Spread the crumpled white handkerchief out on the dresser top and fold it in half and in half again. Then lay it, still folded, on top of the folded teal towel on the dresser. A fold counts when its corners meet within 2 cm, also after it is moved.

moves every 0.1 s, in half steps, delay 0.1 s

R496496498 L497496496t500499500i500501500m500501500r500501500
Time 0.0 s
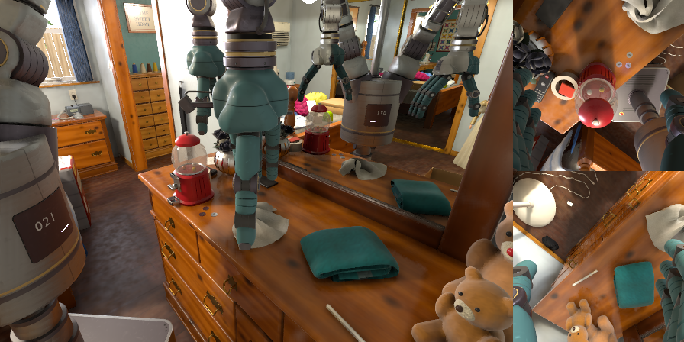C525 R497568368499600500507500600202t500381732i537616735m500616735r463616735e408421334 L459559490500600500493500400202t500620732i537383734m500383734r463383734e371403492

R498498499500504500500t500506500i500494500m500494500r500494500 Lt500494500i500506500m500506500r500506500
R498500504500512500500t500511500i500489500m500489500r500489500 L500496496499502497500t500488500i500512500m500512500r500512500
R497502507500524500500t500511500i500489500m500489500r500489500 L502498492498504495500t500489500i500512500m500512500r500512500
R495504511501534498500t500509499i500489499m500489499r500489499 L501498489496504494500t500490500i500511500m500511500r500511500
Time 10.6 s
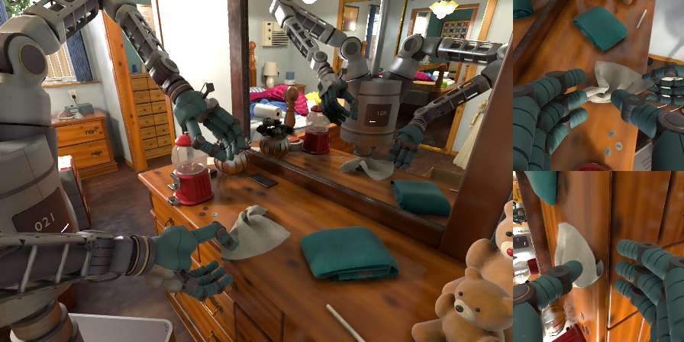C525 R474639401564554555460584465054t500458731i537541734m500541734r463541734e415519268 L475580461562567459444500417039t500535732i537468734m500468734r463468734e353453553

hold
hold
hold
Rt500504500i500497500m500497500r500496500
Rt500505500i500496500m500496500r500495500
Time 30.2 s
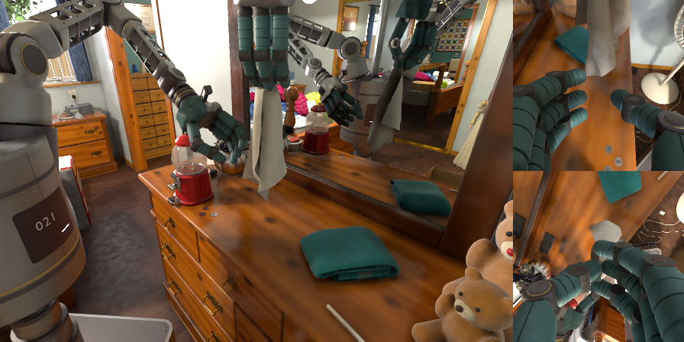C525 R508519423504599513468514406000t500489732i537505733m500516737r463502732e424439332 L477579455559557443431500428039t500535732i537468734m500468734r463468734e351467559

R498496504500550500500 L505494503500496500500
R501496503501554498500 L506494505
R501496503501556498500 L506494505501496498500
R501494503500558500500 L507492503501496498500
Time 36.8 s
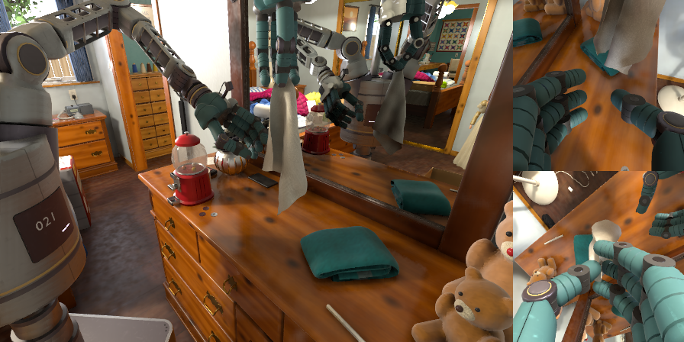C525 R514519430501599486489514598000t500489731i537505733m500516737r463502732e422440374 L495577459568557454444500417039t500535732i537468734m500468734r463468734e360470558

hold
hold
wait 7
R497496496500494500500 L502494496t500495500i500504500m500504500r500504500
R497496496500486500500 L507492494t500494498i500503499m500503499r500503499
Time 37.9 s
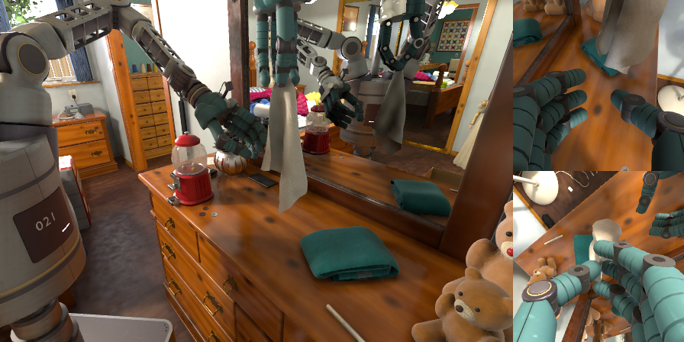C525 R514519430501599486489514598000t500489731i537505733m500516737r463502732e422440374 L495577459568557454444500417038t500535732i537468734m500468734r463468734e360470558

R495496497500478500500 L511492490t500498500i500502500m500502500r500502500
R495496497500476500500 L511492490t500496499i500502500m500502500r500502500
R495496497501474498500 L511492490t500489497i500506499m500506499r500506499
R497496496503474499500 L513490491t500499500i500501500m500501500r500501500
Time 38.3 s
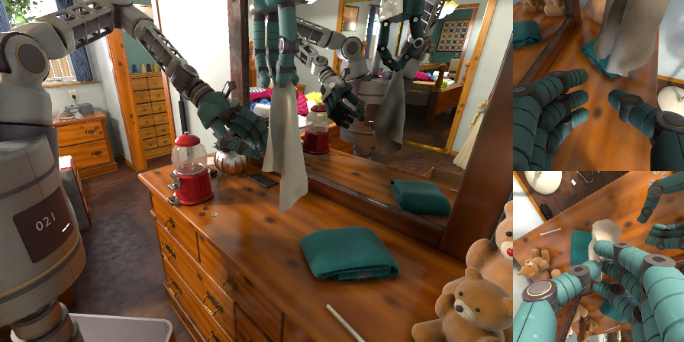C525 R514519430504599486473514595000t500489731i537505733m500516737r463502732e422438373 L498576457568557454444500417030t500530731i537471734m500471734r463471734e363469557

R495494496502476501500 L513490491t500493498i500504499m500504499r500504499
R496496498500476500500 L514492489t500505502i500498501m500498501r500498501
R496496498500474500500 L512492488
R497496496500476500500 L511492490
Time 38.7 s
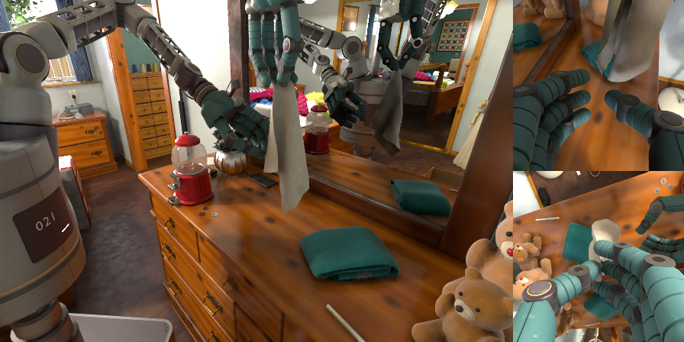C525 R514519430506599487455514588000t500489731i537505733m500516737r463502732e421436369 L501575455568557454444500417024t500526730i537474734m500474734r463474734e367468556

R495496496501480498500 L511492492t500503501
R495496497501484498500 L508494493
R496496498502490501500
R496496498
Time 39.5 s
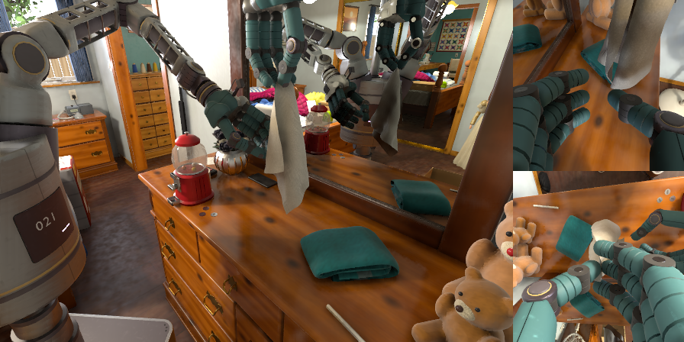C525 R514519430508599489442513580000t500489731i537505733m500516737r463502732e421435366 L504574454568557454444500417029t500530732i537473735m500473735r463473735e370468555

hold
hold
hold
hold
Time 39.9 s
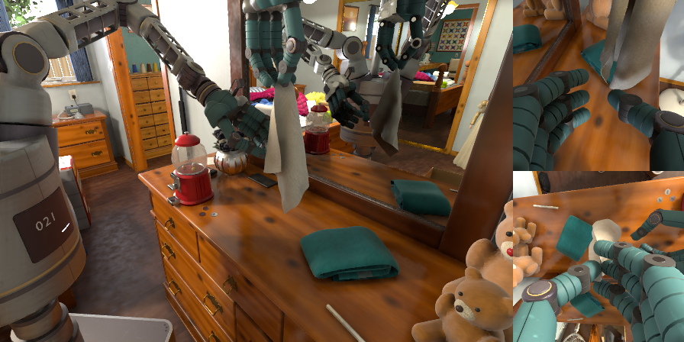C525 R514519430508599489442513580000t500489731i537505733m500516737r463502732e421435366 L504574454568557454444500417029t500530732i537473735m500473735r463473735e370468555

hold
hold
hold
hold
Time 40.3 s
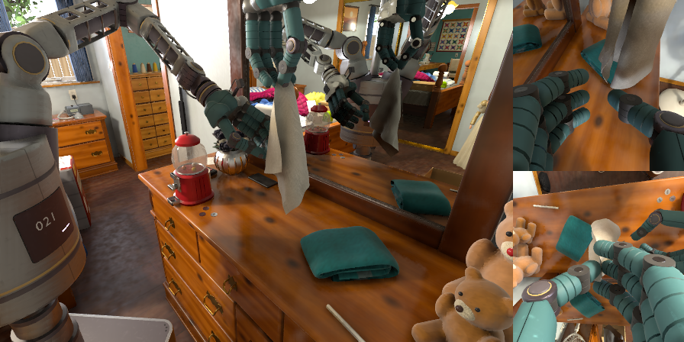C525 R514519430508599489442513580000t500489731i537505733m500516737r463502732e421435366 L504574454568557454444500417029t500530732i537473735m500473735r463473735e370468555

hold
hold
hold
hold
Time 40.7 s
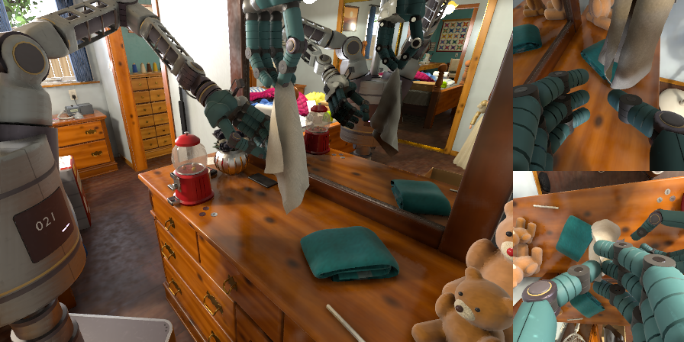C525 R514519430508599489442513580000t500489731i537505733m500516737r463502732e421435366 L504574454568557454444500417029t500530732i537473735m500473735r463473735e370468555

hold
hold
L505496494500508500500
L511496490500516500500
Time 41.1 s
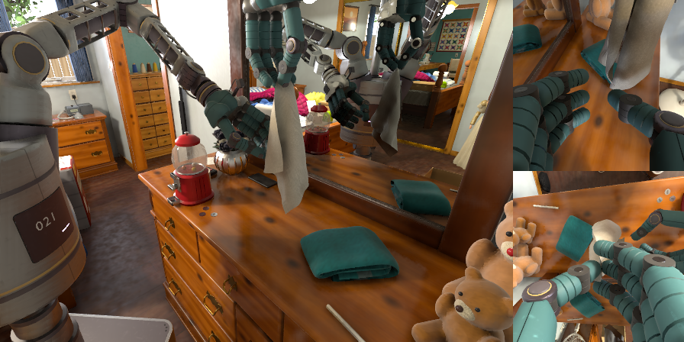C525 R514519430508599489442513580000t500489731i537505733m500516737r463502732e421435366 L504574454567557453442500418029t500530732i537473735m500473735r463473735e371467554

L519496487500524500500
L525498485502530501500
L526496483502530501500
L526494483502526501500
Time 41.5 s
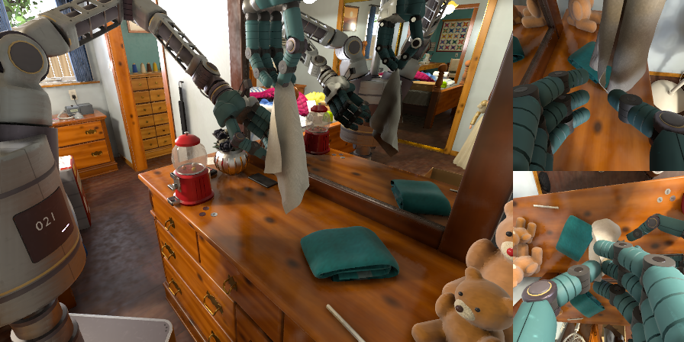C525 R514519430508599489442513580000t500489731i537505733m500516737r463502732e421435366 L508575451558557441429500430029t500530732i537473735m500473735r463473735e377462550

L523496484502518501500
L523498484502508501500
L521500483
L518500486
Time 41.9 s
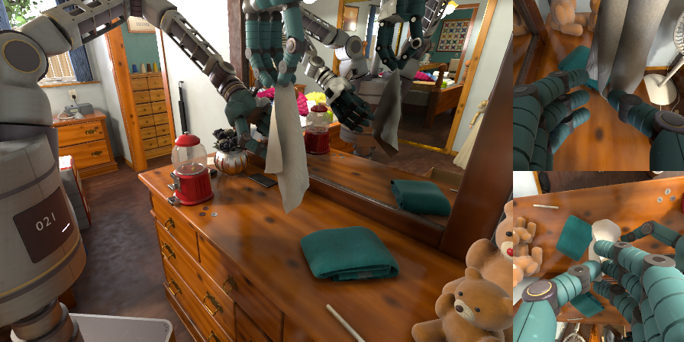C525 R514519430508599489442513580000t500489731i537505733m500516737r463502732e421435366 L514575447549557435421499439029t500530732i537473735m500473735r463473735e389460543

L511498492
hold
hold
hold
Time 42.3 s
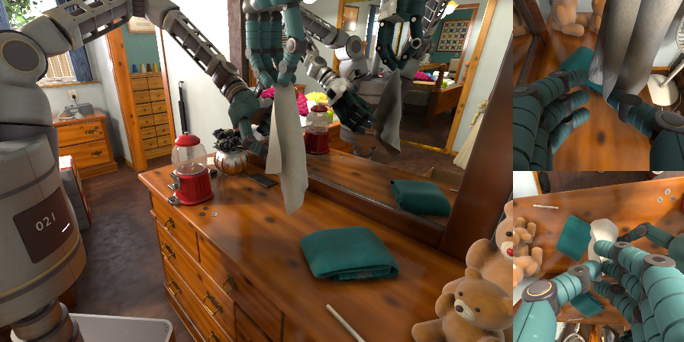C525 R514519430508599489442513580000t500489731i537505733m500516737r463502732e421435366 L516575446550558435421500439029t500530732i537473735m500473735r463473735e390460542

hold
hold
L497496496
hold
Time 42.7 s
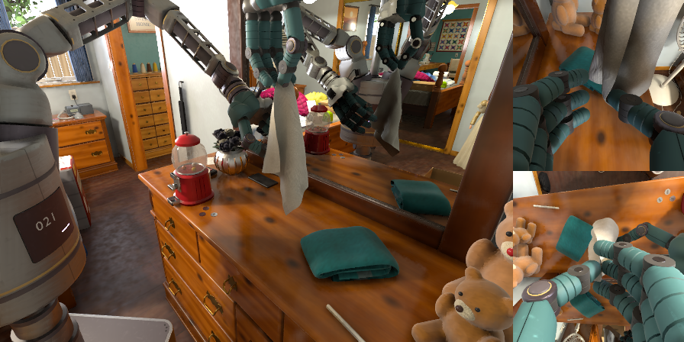C525 R514519430508599489442513580000t500489731i537505733m500516737r463502732e421435366 L516575446550558435421500438029t500530732i537473735m500473735r463473735e390460542

hold
L498496499
hold
hold
hold
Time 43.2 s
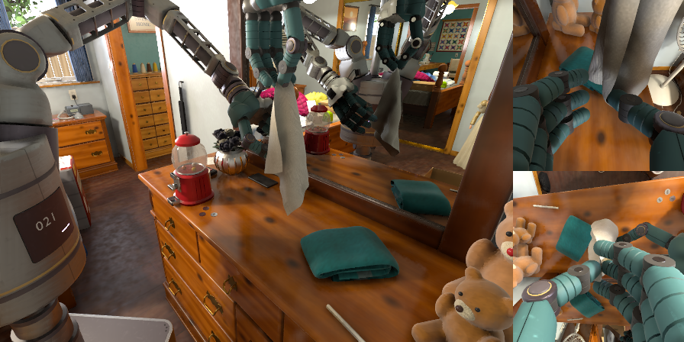C525 R514519430508599489442513580000t500489731i537505733m500516737r463502732e421435366 L516575446550558435421500438029t500530732i537473735m500473735r463473735e390460542

hold
hold
hold
Lt500487500m500507501
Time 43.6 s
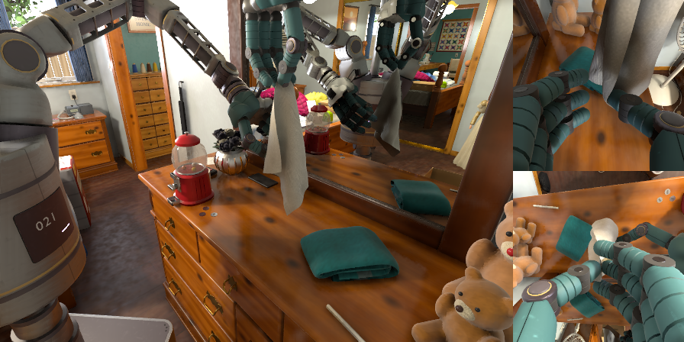C525 R514519430508599489442513580000t500489731i537505733m500516737r463502732e421435366 L516575446550558435421500438029t500530732i537473735m500473735r463473735e390460542

Lt500478494m500516494
Lt500478493m500516494
Lt500478492m500516494
Lm500515493
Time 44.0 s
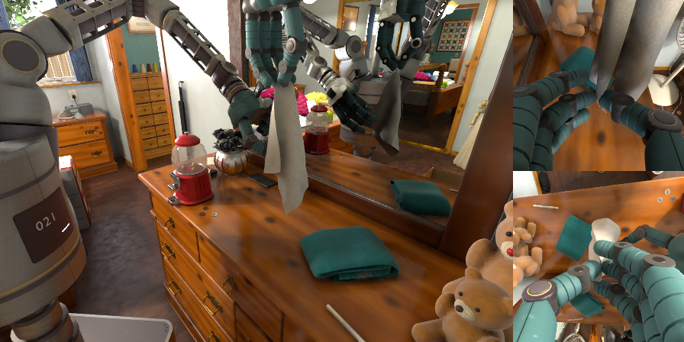C525 R514519430508599489442513580000t500489731i537505733m500516737r463502732e421435366 L516575446550558435421500438000t500513728i537473735m500485731r463473735e390460542

hold
Lm500515493
hold
hold
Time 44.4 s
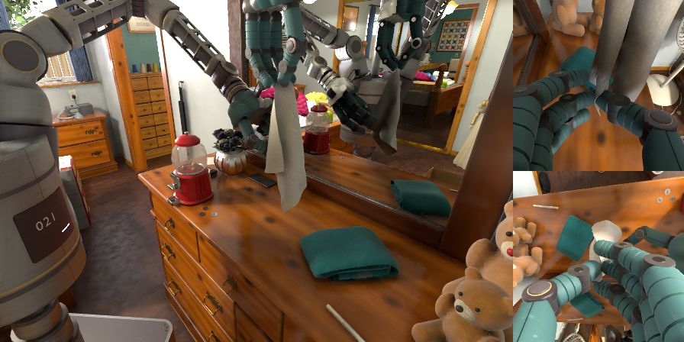C525 R514519430508599489442513580000t500489731i537505733m500516737r463502732e421435366 L516575446550558435421500438000t500510728i537473735m500484731r463473735e390460542

hold
hold
hold
hold
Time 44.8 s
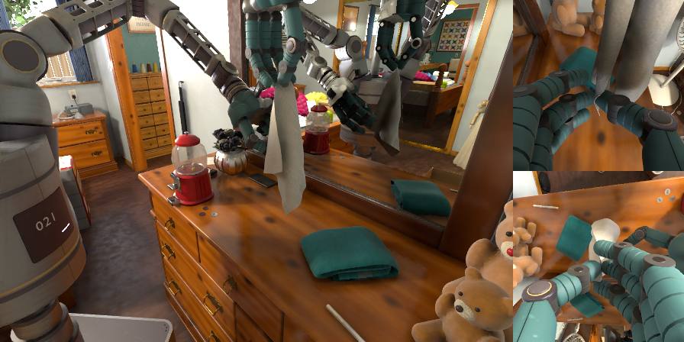C525 R514519430508599489442513580000t500489731i537505733m500516737r463502732e421435366 L516575446550558435421500438000t500509728i537473735m500484731r463473735e390460542

hold
hold
hold
hold
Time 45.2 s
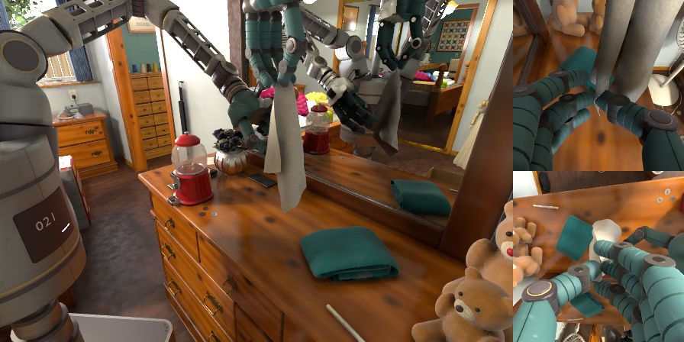C525 R514519430508599489442513580000t500489731i537505733m500516737r463502732e421435366 L516575446550558435421500438000t500509728i537473735m500484731r463473735e390460542

hold
hold
hold
hold
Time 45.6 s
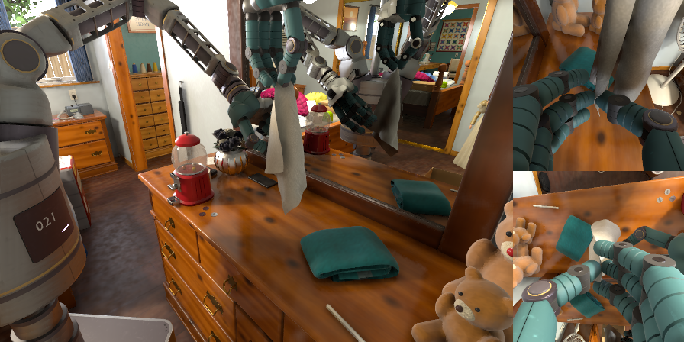C525 R514519430508599489442513580000t500489731i537505733m500516737r463502732e421435366 L516575446550558435421500438000t500509728i537473735m500484731r463473735e390460542

hold
hold
hold
hold
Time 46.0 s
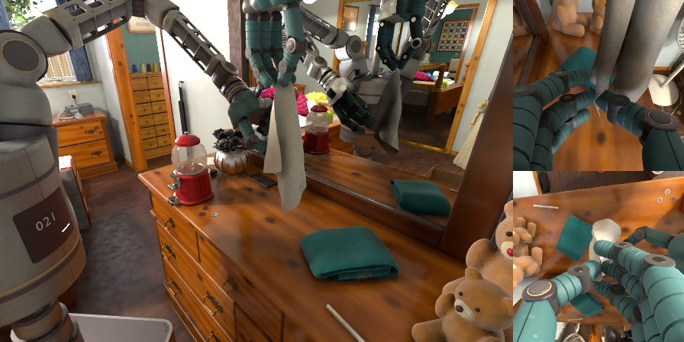C525 R514519430508599489442513580000t500489731i537505733m500516737r463502732e421435366 L516575446550558435421500438000t500509728i537473735m500484731r463473735e390460542

hold
hold
hold
hold
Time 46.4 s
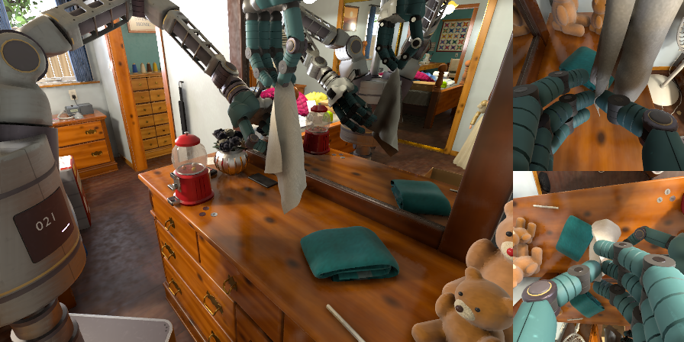C525 R514519430508599489442513580000t500489731i537505733m500516737r463502732e421435366 L516575446550558435421500438000t500509728i537473735m500484731r463473735e390460542

hold
R495500491499492497500 L490494498504502502500
R495502487499482497500e498496490 L480492500508502502500
R497506479501472498500e499494479 L469488496514504504500
R497508474502464501500 L460486497519504507500
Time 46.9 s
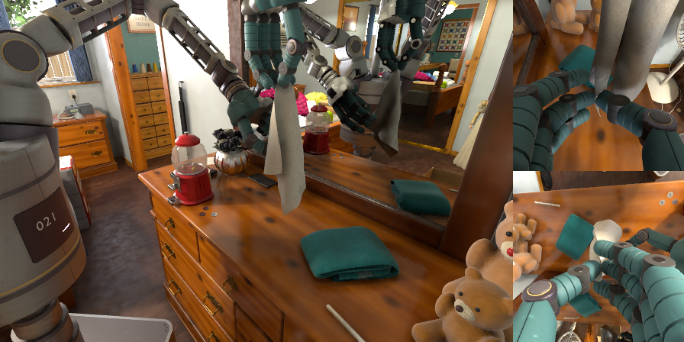C525 R514520428510599489435515575000t500489731i537505733m500516737r463502732e419433362 L514575447549560437421501439000t500509728i537473735m500484731r463473735e390453539

R497512470503458499500 L457484498523504508500
R497514470503456499500 L453484498524506509500
R497516470501456498500 L451482497524506511500
R498518472501454498500 L450480499524506511500
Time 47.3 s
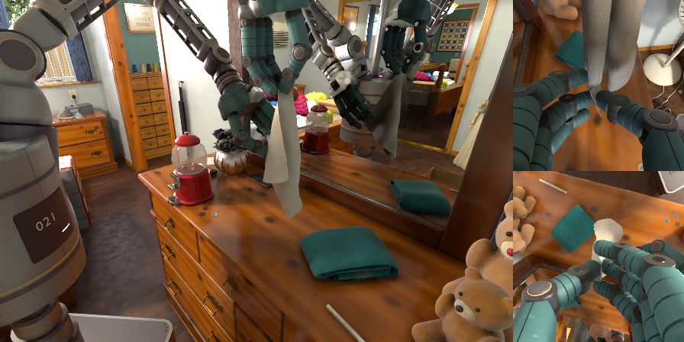C525 R514524423513599494415514550000t500489731i537505733m500516737r463502732e418430352 L504573447544572446418507443000t500509728i537473735m500484731r463473735e388434525

R500522471503454499500 L450478499524506511500
R500524471502456501500 L450476499524506509500
R500524471502456501500 L451474497526506510500e490432413
R498526472501454498500 L450472494525506512500e487440419
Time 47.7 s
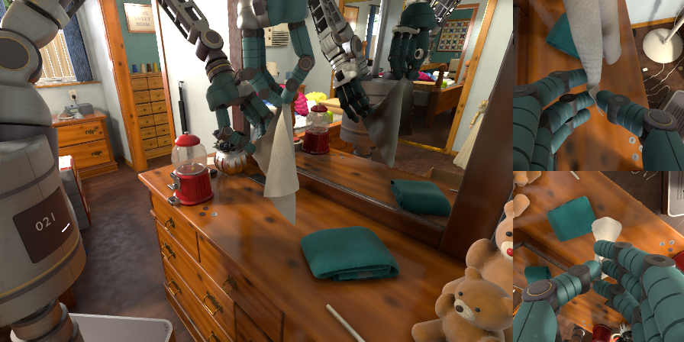C525 R515529418514599498404515522000t500489731i537505733m500516737r463502732e418431344 L495570447539581455416510446000t500509728i537473735m500484731r463473735e386421512

R499528473501454498500 L451470492525506512500e486448425
R497532474503456499500 L451468490525506512500e484456435
R495534478503456499500 L455468492526506510500e482464443
R495534478501456498500 L456470490524506509500
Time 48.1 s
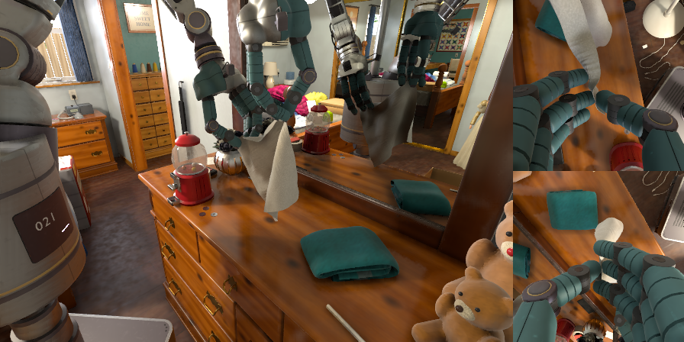C525 R515536413515599504402515488000t500490731i537505733m500516737r463502732e419433334 L485565447532590469414514451000t500509728i537473735m500484731r463473735e380409497

R493532481501456498500 L458470487524506511500
R491532482503454499500 L458468485525506512500
R491532482503456499500 L461470484525506512500
R489530481502456501500 L464472483524506509500
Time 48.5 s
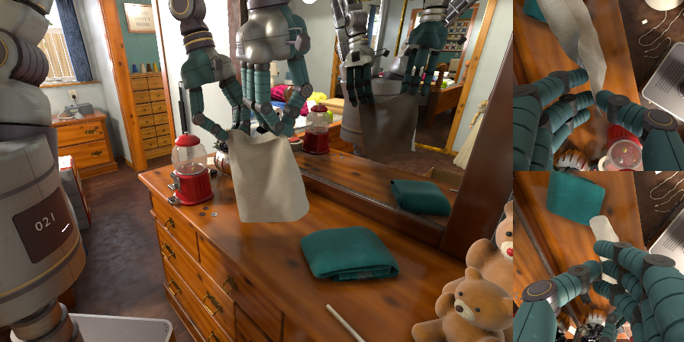C525 R514544409513599509412516455000t500490731i537505733m500516737r463502732e421437325 L475559445525595483411516457000t500509728i537473735m500484731r463473735e374403488

R487528485500458500500 L466474482523504508500
R488526488501462498500 L470478484522504510500
R489518490503472499500 L475482488516504508500
R494510495502482501500 L483488490511504505500
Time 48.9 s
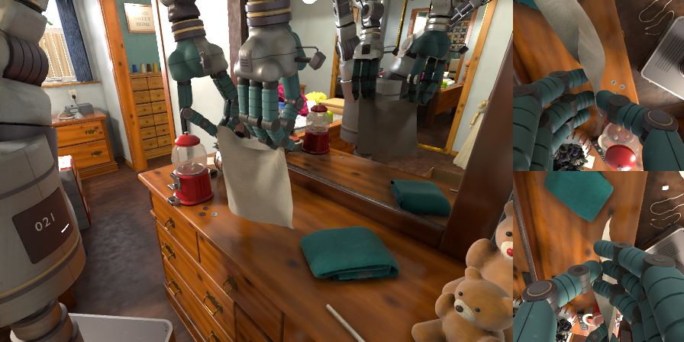C525 R512551406510599514431517429000t500490731i537505733m500517737r463502732e423443318 L468554443519598498409517463000t500509728i537473735m500484731r463473735e372400482

R495502497500492500500
R497498501500498500500 L496496498
hold
hold
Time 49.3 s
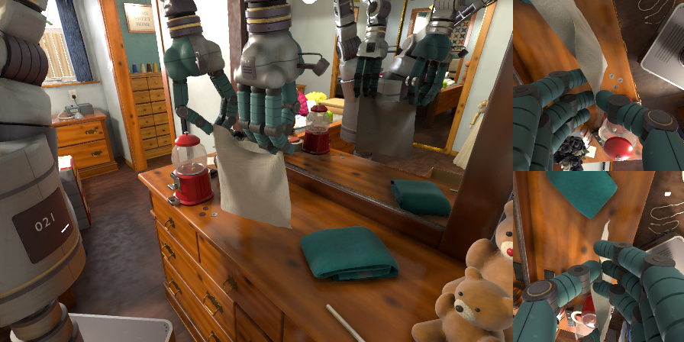C525 R511553406509598515438517424000t500490731i537505733m500517737r463502732e423444316 L467553442517598503408517465000t500509728i537473735m500484731r463473735e372400481

R496496498
hold
hold
hold
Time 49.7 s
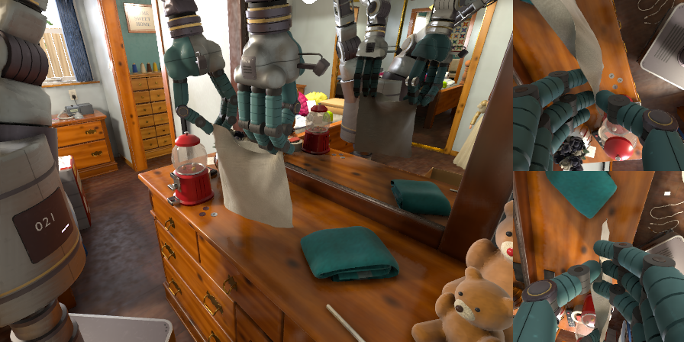C525 R511553406509598515438517424000t500490731i537505733m500517737r463502732e423444317 L467553442517598503408517465000t500509728i537473735m500484731r463473735e372400481

hold
hold
hold
L496498500
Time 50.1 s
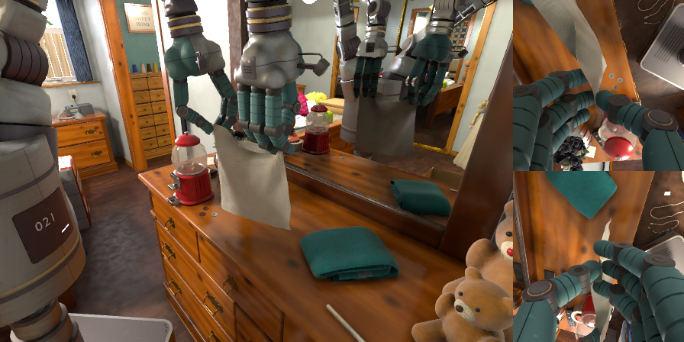C525 R511553406509598515438517424000t500490731i537505733m500517737r463502732e423444317 L467553442517598503408517465000t500509728i537473735m500484731r463473735e372400481

hold
hold
hold
hold
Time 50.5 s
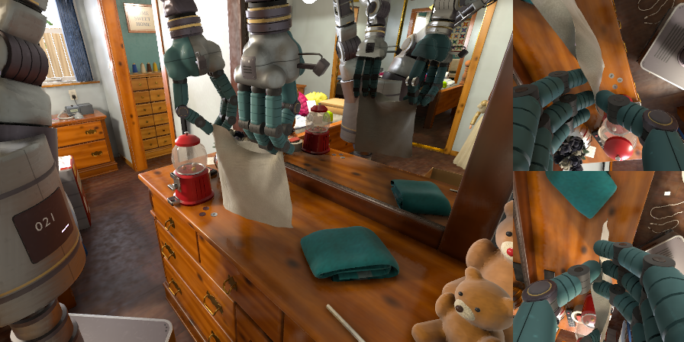C525 R511553406509598515438517424000t500490731i537505733m500517737r463502732e423444317 L466553442517598503408517465000t500509728i537473735m500484731r463473735e372400481

hold
hold
hold
hold
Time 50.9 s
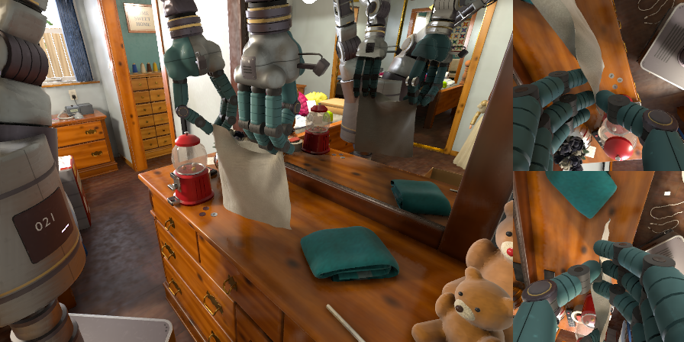C525 R511553406509598515438517424000t500490731i537505733m500517737r463502732e423444317 L466553442517598503408517465000t500509728i537473735m500484731r463473735e372400481

hold
hold
hold
hold
hold
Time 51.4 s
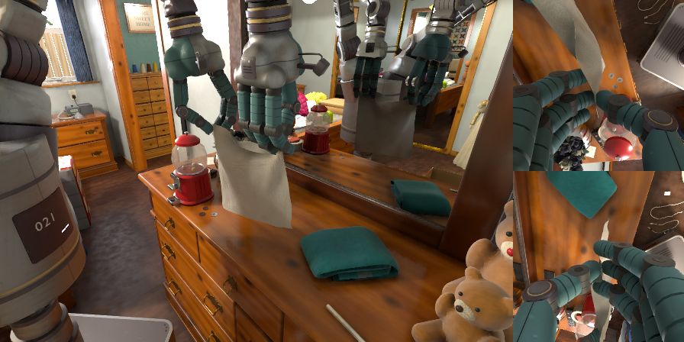C525 R511553406509598515438517424000t500490731i537505733m500517737r463502732e423444317 L466553442517598503408517465000t500509728i537473735m500484731r463473735e372400481

hold
hold
hold
hold
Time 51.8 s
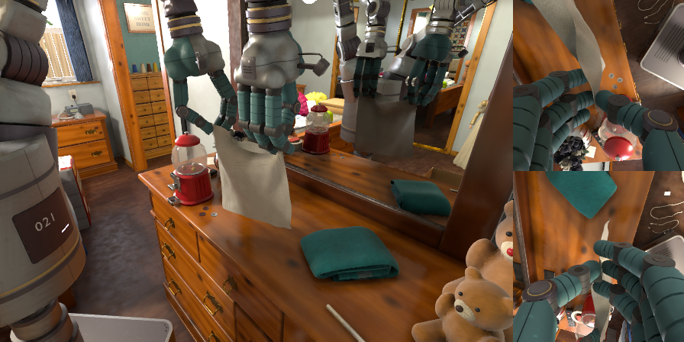C525 R511553406509598515438517424000t500490731i537505733m500517737r463502732e423444317 L466553442517598503408517465000t500509728i537473735m500484731r463473735e372400481

hold
hold
hold
hold
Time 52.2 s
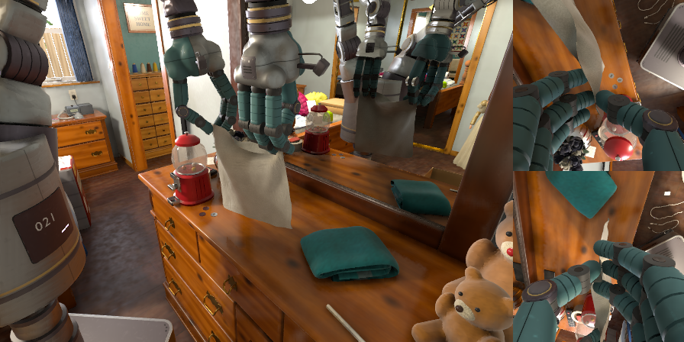C525 R511553406509598515438517424000t500490731i537505733m500517737r463502732e423444317 L466553442517598503408517465000t500509728i537473735m500484731r463473735e372400481

hold
hold
Rt500507495i500503500m500492497r500503500
hold
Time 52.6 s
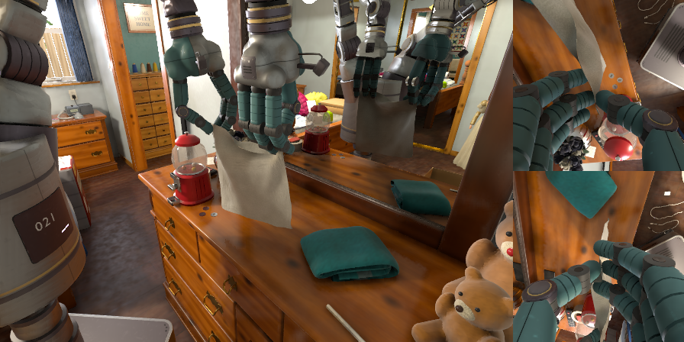C525 R511553406509598515438517424000t500490731i537505733m500517737r463502732e423444317 L466553442517598503408517465000t500509728i537473735m500484731r463473735e372400481

Rt500508495i500503500r500503500
Rt500509495i500503500m500492497r500503500
Rt500509495i500504500r500503500
Ri500504500m500492497
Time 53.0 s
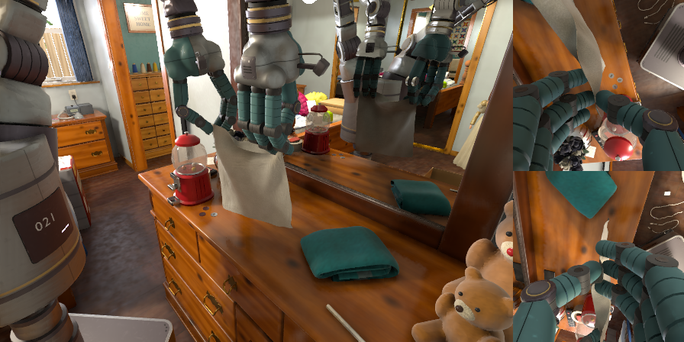C525 R511553406509598515438517424000t500491729i537509732m500517737r463506732e423444317 L466553442517598503408517465000t500509728i537473735m500484731r463473735e372400481

Rt500509495i500505501m500492497r500504500
Ri500505501m500492497r500504500
Ri500505501m500492497r500504500
Ri500505501m500492497r500505501
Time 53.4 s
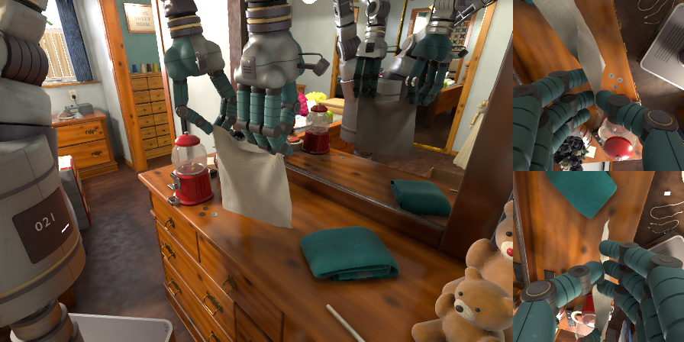C525 R511553406509598515438517424000t500492728i537515733m500518737r463510732e423444317 L466553442517598503408517465000t500509728i537473735m500484731r463473735e372400481

Ri500505501r500506501
Ri500504501r500506502
Rr500506502
Rm500492497r500505501
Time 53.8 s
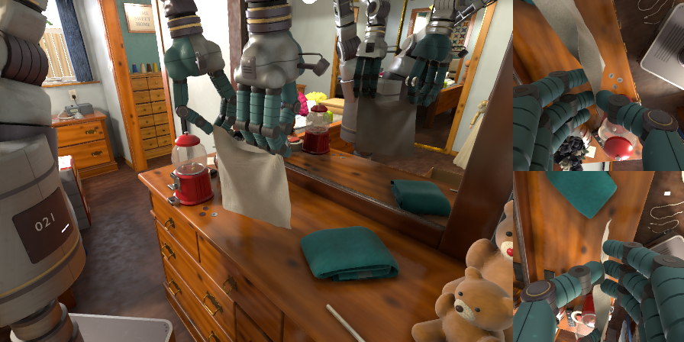C525 R511553406509598515438517424000t500493728i537519734m500518737r463516734e423444317 L466553442517598503408517465000t500509728i537473735m500484731r463473735e372400481

hold
hold
hold
R483496483m500492497 L486496487502502501500
R467496467498504499500 L472496476501504503500
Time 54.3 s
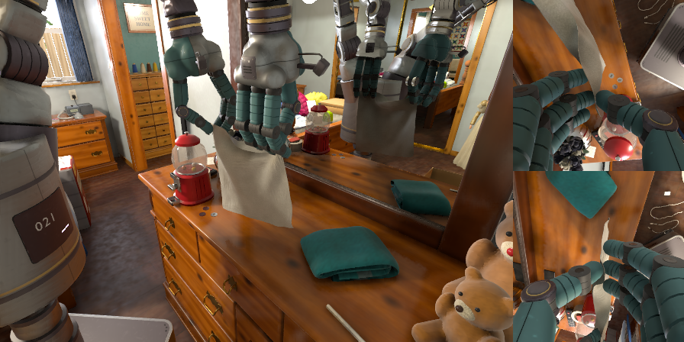C525 R511553406509598515438517424000t500493728i537520734m500519737r463520734e423444317 L466553442517598503408517465000t500509728i537473735m500484731r463473735e372400481

R451496448497506501500 L454494461501506503500
R439496436498508504500 L444494454499508502500
R437496431498508504500 L443496451499508502500
R439498432498508504500 L445500452498508504500
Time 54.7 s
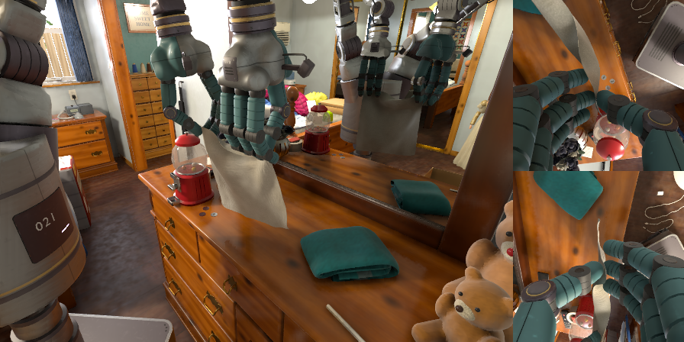C525 R502553396509599513434516426000t500493728i537520734m500519737r463520734e415438309 L458553435516599502406516469000t500509728i537473735m500484731r463473735e369398480

R444506436496508503500 L448506456500508504500
R446514437496508505500m500493497 L451514459500508504500
R450522441495508506500 L457522460497510505500
R455530446497508507500 L462532464497508505500
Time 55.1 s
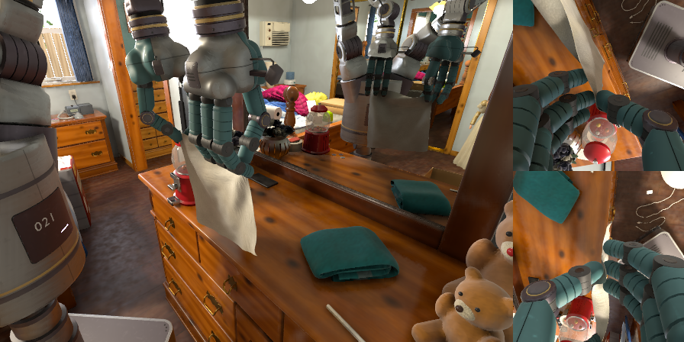C525 R490555382510599511430515430000t500493728i537520734m500519737r463520734e404431300 L447554426515599502404515475000t500509728i537473735m500484731r463473735e368397478

R462544454497506505500 L468546469497506505500
R470560460496506503500 L471560473497506505500
R481576474 L482574483
R490586489499500502500 L488586492498502499500
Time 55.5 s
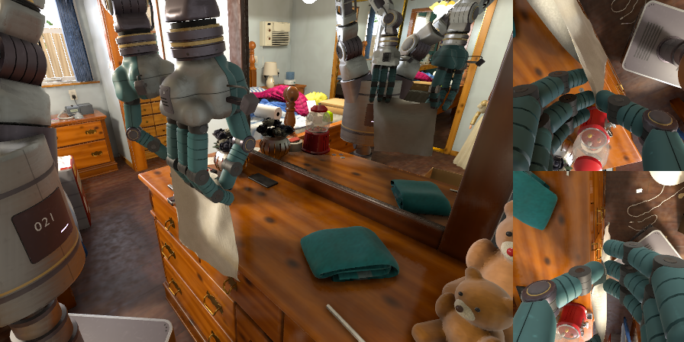C525 R481567371508599509426512434000t500494727i537520734m500520737r463520734e401431295 L439567418511599501403511480000t500509728i537473735m500484731r463473735e380400472

R497592496 L493592497499500497500
R500594500501498498500 L496594500499498497500
R499594502 L496594500499498497500e580536434
R499590502502498496500 L496590500498498495500e574538418
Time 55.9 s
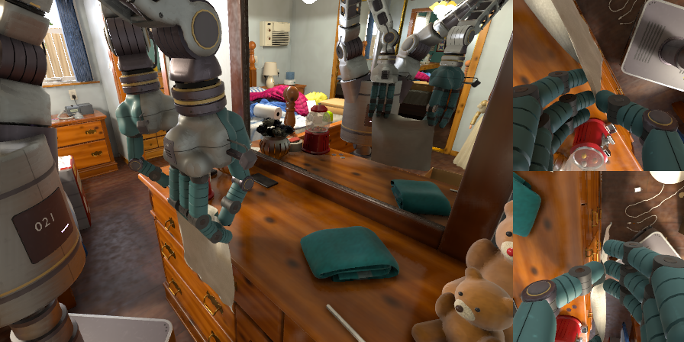C525 R481586370507599509426511434000t500494727i537520734m500520737r463520734e408438295 L439585417511599501403511480000t500509728i537473735m500484731r463473735e393405463

R499574502 L496576500
R500560500 L496560500500498496500
R499552502501498498500 L496552503
R499548502 L496548503
